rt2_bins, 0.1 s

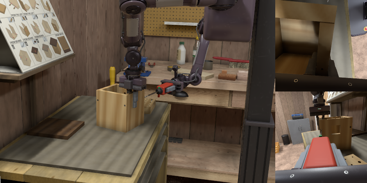R 335 -205 130, 29 96 1, 96 -29 0, 42. L 419 74 123, 0 1 -100, -96 28 0, 16. Base. Camera 19 1569 595, 24 -94 -26, -97 -25 2

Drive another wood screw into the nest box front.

0 128 128 128 128 128 128 181 128 128 128 128 128 128 254 128 128 128
